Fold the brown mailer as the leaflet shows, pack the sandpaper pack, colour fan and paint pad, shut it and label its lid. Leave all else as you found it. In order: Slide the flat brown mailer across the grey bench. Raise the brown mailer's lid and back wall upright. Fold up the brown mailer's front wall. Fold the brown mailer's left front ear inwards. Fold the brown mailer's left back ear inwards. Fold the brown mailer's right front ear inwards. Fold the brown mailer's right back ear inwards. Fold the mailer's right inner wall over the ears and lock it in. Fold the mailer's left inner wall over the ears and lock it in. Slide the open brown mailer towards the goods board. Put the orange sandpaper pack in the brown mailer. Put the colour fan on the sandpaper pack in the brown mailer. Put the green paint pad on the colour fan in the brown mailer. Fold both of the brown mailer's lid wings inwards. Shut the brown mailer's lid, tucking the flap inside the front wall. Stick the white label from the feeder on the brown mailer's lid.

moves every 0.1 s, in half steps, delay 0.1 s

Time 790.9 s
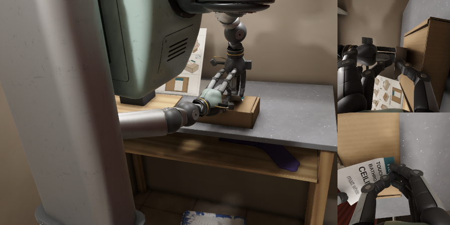C527 R556627533500600504542497591000t500494643i523500645m500508646r477500645e544528461 L545617515566511575496599489014t500519645i523413641m500488647r477415642e433593424

Rt500507497i500497499m500494498r500497499 L485496467480500510500t500505498i500490492m500497500r500489491e484494484
Rt500508496i500497498 L483498464473500514500i500492494r500491493e480496491
L483500464470500516500t500499499i500495496e491496485
Rt500507497 L485500467472500512500t500498500e503494477
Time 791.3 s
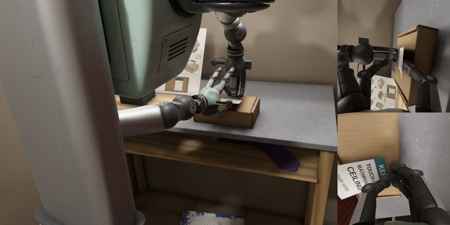C527 R556627534500600504542496591000t500495643i523500645m500508646r477500645e544528461 L542617508564527572489596474030t500529644i523400631m500481647r477400631e429592420

L492498479484500508500t500497500i500499499
Lt500496501
L500500500498500501500t500496501
L500500500
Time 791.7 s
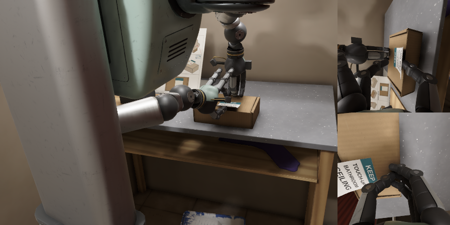C527 R556627534500600504541496591000t500495643i523499644m500508646r477498645e544528461 L540617504562540567483591462028t500527644i523398629m500481647r477398629e429591417

Rt500501500i500503502m500497499r500503501 Lt500497500
Rt500498500i500504502m500499500r500504501
Lt500498500
Rt500501499i500501500m500498499r500501500 L500500500
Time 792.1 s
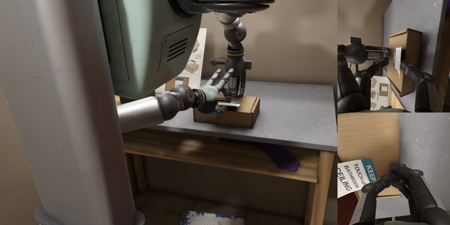C527 R556627534500600504541496591000t500494644i523500645m500508646r477500645e544528461 L540617504562540567483591462025t500523645i523397629m500481647r477398630e429591417

Rt500506497i500498499m500496499r500498499 L498500501
Rt500508497i500497499m500495499r500497499
Rt500508497i500497499m500494499
Lt500501501
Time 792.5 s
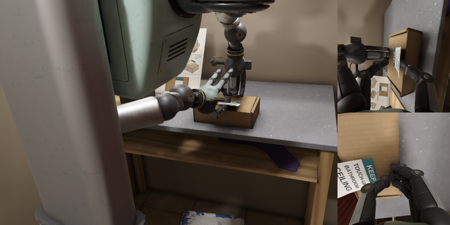C527 R556627534500600504541496591000t500495643i523500645m500508646r477500645e544528461 L540617504562540567483591462023t500522645i523397629m500481647r477398630e429591417

Rm500494498
R499500494 L500498500503500498500
R499486494 L503492505513500495500
R499470494 L505486509524500490500
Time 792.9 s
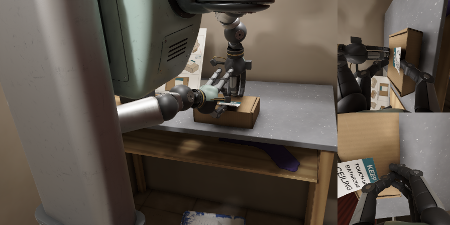C527 R556627533500600504542496591000t500495643i523499644m500508646r477499644e544528461 L540617504563539568483591462024t500523645i523397629m500481647r477398630e429591417

R501460495 L506484510530500487500
R500462493t500499500i500503501m500497499r500503501 L505486513528500485500
R498476492t500498500m500498499 L509488518525500487500t500501499
Ri500503501 L510492524520500490500
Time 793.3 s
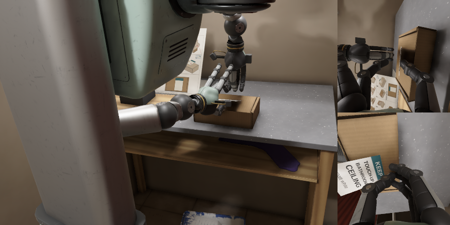C527 R556620533500600504541496591000t500496643i523499644m500509647r477499644e551523461 L541614507565520573492598481025t500523646i523397629m500481647r477398630e427592421

Ri500502501r500502501 L511496526516500492500
L511498526513500495500
Rt500503499i500499500m500497499r500499500 L510500524511500496500
R500498496t500507497i500498499m500494498r500497499 L510500520511500496500
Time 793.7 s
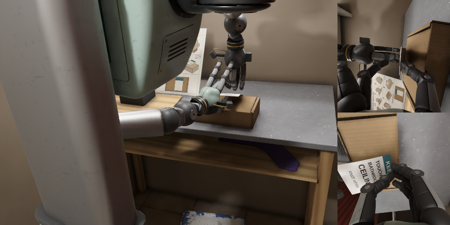C527 R556620533500600504541497591000t500493643i523502646m500508646r477502646e552522461 L544613513566506575497600494025t500524645i523397629m500481647r477398630e429593426

Rt500509497i500497499m500493498 L506498510t500499500
Rt500502500i500501500m500497499r500501500 L501498502
Rt500499501i500502501m500497499r500502501
Rm500497499
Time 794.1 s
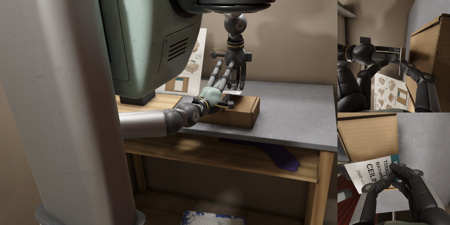C527 R556620533500600504541497591000t500496643i523500645m500509647r477500645e551522461 L545613516566501575499600499025t500524645i523397629m500481647r477398630e431594429

hold
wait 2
R499498494
hold
Lt500500501
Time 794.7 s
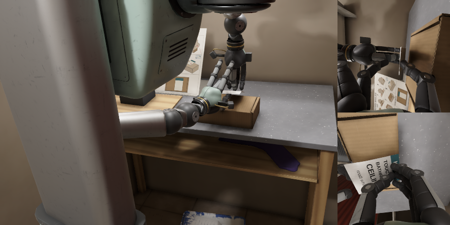C527 R556620533500600504541497591000t500494644i523502646m500509647r477502646e552522461 L545613516566502575499600499025t500523645i523397629m500481647r477398630e431594429

hold
hold
hold
hold
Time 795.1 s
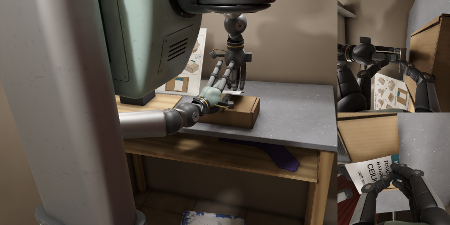C527 R556620533500600504541497591000t500494644i523502646m500509647r477502646e552522461 L545613516566502575499600499025t500523645i523397629m500481647r477398630e431594429

L500502496497502502500
R500500496 L499508494490502503500
R499512494 L497510495489502504500t500500499
R497522495 L499508494490504506500
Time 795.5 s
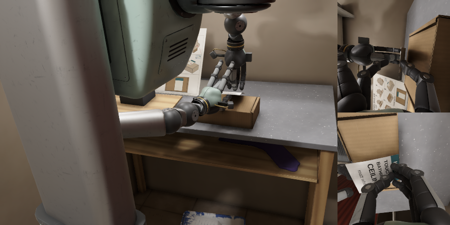C527 R556620533500600504541497591000t500494644i523502646m500509647r477502646e552522461 L545614516566505575498600495025t500523646i523397629m500481647r477398630e430594429

R497524495 L499510494490504506500
R497520495 L497508495489502504500
R499518494 L497504495
R500514496 Lt500501500
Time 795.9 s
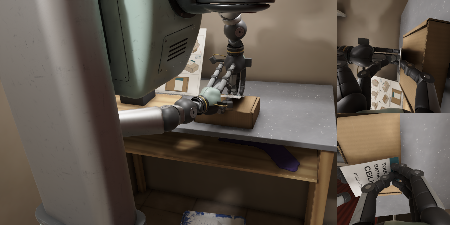C527 R556625533500600504542497591000t500494644i523502646m500509647r477502646e548526461 L545616515568514572494599487025t500523645i523397629m500481647r477398630e429594429

R498512497e487510501
R500512496t500505498i500498499m500495498r500498499e495508499
R499516494t500515492i500493496m500490496r500493496e495510499
R499520494t500524486i500488494m500485494r500488494 L500500500t500499500
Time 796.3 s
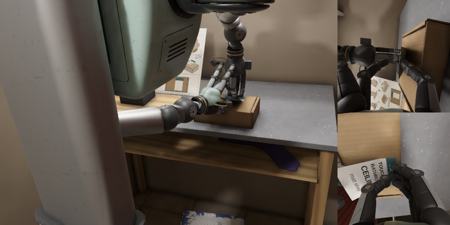C527 R556627533500600504541496591000t500494644i523502646m500508646r477501646e546528461 L545616515568514572494599486026t500525645i523397629m500481647r477398630e429594428

Rt500523486m500485494 Lt500498500
Rr500494497
Rt500520487 Lt500498500
R499518494 Lt500498500
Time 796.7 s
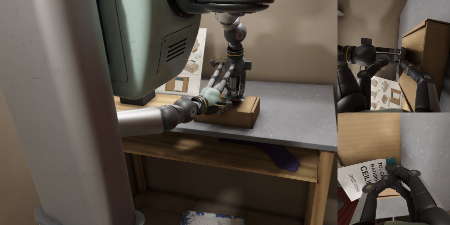C527 R556627533501600504542496591000t500497642i523491640m500508645r477491640e545528461 L545616514568514572494599486026t500525645i523397629m500481647r477398630e429594429

hold
Lt500498499
hold
L500498496
L498498492
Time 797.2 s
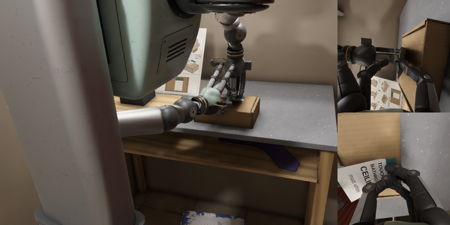C527 R556627533501600504542496591000t500498642i523490640m500508645r477490640e545528461 L545616515568514572494599486025t500524645i523397629m500481647r477398630e429594429

L496498489
L495498487
L495498484t500495499
Rm500485495 L494496482t500494498
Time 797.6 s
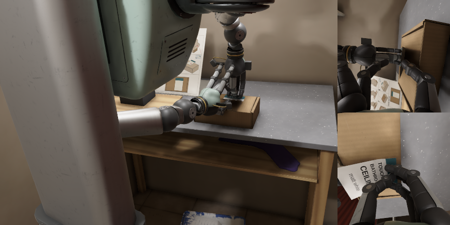C527 R556627533500600504542496591000t500498642i523490640m500508645r477490640e545528461 L544617513568514572494599487028t500527646i523397629m500481647r477398630e429594428

L496496486t500493498
L498498489498502501500t500492497
Lt500495498
Lt500497499
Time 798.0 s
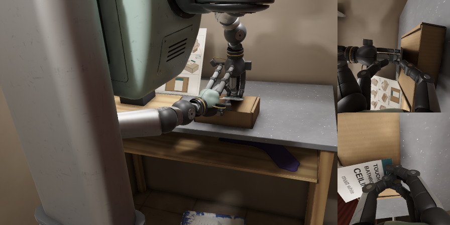C527 R556628533501600504542496591000t500499641i523490640m500510645r477490640e545528461 L544616511568514572493599486023t500522644i523397629m500481647r477398630e428593426

Lt500499500
L500500500
Lt500501501
R497510490 Lt500502501
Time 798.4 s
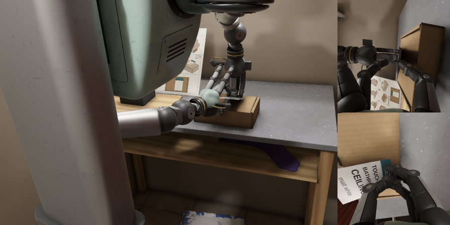C527 R556628533501600505542496591000t500499641i523490640m500510645r477490640e545528461 L544616511568515572493599486021t500520644i523397629m500481647r477398630e427593426

R498492489 Lt500502501
R498472489t500513491i500502501m500485495r500502501 Lt500503501
R499456491t500506496i500505503m500488496r500505503
R498456492t500500499i500508504m500491497r500508504 Lt500503501
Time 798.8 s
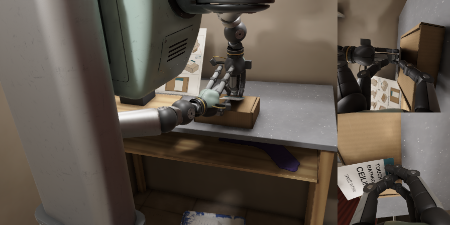C527 R556626533500600504541496591000t500501640i523490640m500512647r477490640e550525461 L544617512568515572493599486023t500521644i523397629m500481647r477398630e427593426

R496474493t500494502i500510505m500495499r500510505
Rt500493503i500508504m500496500r500508504
hold
Rt500497501 Lt500501500
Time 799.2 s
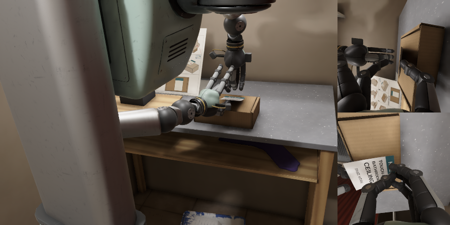C527 R556620532500600504541496591000t500496642i523500645m500510647r477500645e554521460 L544616511568515572493599486025t500524645i523397629m500481647r477398630e427593426

Rt500506496i500497498m500494497r500497498
Rt500516490i500492495m500489494r500492495 L499498498
Rt500514493i500493497m500491497r500493497
Rt500522494i500498503m500497502r500496501
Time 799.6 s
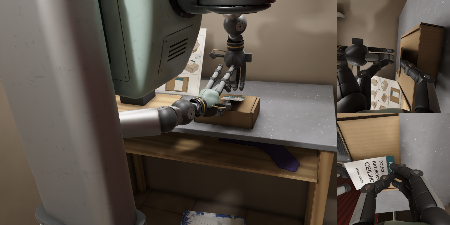C527 R556620532500600504541497591000t500496642i523499644m500508647r477499644e554521460 L544616511568515572493599486026t500524645i523397629m500481647r477398630e427593426

Rt500531493i500508510m500497505r500504508 Lt500499499
Rt500535490i500511510m500501507r500514512
Rt500530488i500509507m500496505
Rm500491502
